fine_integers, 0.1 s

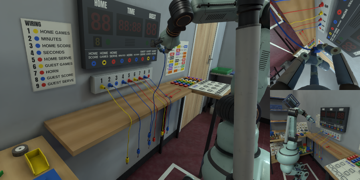R 322 26 1212, 55 -59 -59, 39 -44 81, 22, tips 0 28 102, 14 6 147, -12 2 145. Base. Camera -92 719 1262, 62 -72 -32, -74 -67 5
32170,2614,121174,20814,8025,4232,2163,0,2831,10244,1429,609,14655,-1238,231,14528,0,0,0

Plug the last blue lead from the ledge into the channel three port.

32765,5026,119332,20414,9983,5044,656,0,2824,10162,418,308,14182,-353,284,14199,7,-2,0
